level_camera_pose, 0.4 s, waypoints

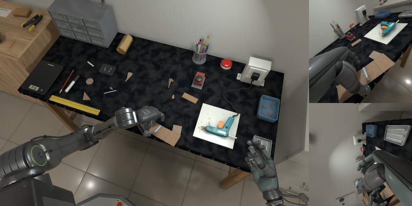R 333 819 255, -56 -44 70, 41 58 70, 30, tips 18 32 148, 28 79 150, 7 80 150, -12 48 78, -26 46 71. L -41 1015 427, 13 99 -10, -65 0 -76, 59, tips 18 -4 148, 18 -109 149, 7 -52 88, -12 -48 79, -26 -46 70. Camera 1059, -4 87 48, 100 5 0
R583705314444456570541558570030t500500500i500500500m500500500r500500500l500500500 L490754357513599490435500424059t500500500i500500500m500500500r500500500l500500500

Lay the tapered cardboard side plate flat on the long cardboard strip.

L483748374510599490420502441035t501483483i501516487
